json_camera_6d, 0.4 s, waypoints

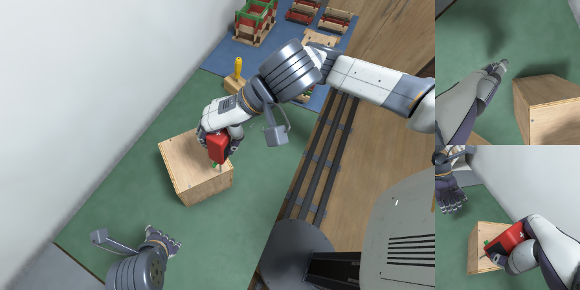R 7 -2 475, 2 52 85, -100 -7 6, 33, tips 30 24 123, 19 75 125, 3 68 125, -12 67 122, -27 69 109. L -116 186 557, 36 -51 78, 37 -69 -62, 29, tips 56 -104 74, 27 -143 97, 4 -153 102, -18 -145 97, -39 -120 88. Base. Camera 773, -3 -47 -88
{"right": {"position": [0.007, -0.002, 0.475], "rotation": [-0.090, 0.851, -0.517, -0.996, -0.066, 0.064], "gripper": 0.033, "thumb": [0.030, 0.024, 0.123], "index": [0.019, 0.075, 0.125], "middle": [0.003, 0.068, 0.125], "ring": [-0.012, 0.067, 0.122], "little": [-0.027, 0.069, 0.109]}, "left": {"position": [-0.116, 0.186, 0.557], "rotation": [-0.858, -0.510, 0.057, 0.370, -0.691, -0.621], "gripper": 0.029, "thumb": [0.056, -0.104, 0.074], "index": [0.027, -0.143, 0.097], "middle": [0.004, -0.153, 0.102], "ring": [-0.018, -0.145, 0.097], "little": [-0.039, -0.120, 0.088]}, "base": [0.000, 0.000, 0.000]}

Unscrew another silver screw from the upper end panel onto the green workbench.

{"right": {"position": [0.007, 0.002, 0.481], "rotation": [-0.089, 0.851, -0.518, -0.996, -0.066, 0.063], "gripper": 0.018, "thumb": [0.026, 0.060, 0.109], "index": [0.020, 0.054, 0.120], "middle": [0.004, 0.054, 0.119], "ring": [-0.012, 0.067, 0.122], "little": [-0.027, 0.069, 0.109]}, "left": {"position": [-0.116, 0.186, 0.556], "rotation": [-0.858, -0.510, 0.057, 0.370, -0.691, -0.621], "gripper": 0.030, "thumb": [0.056, -0.104, 0.074], "index": [0.027, -0.143, 0.097], "middle": [0.005, -0.153, 0.102], "ring": [-0.017, -0.145, 0.098], "little": [-0.040, -0.123, 0.085]}, "base": [0.000, 0.000, 0.000]}
